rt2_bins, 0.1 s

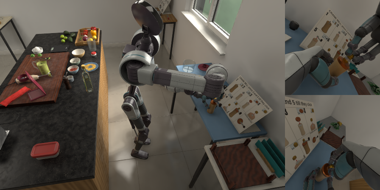R 650 -6 1020, 0 -1 -100, 27 -96 1, 11, tips 21 38 153, 33 70 154, 9 70 154. L 648 2 913, 41 -88 -26, -91 -42 1, 44, tips 22 -24 153, 33 -88 155, 10 -89 154. Base. Camera 217 -1126 2036, -12 71 -69, 99 17 0

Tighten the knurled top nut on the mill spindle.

0 128 128 127 128 128 137 229 128 128 128 128 128 128 128 128 128 128 128 128 128 128 128 191 128 128 128 128 128 128 128 128 128 128 128 128
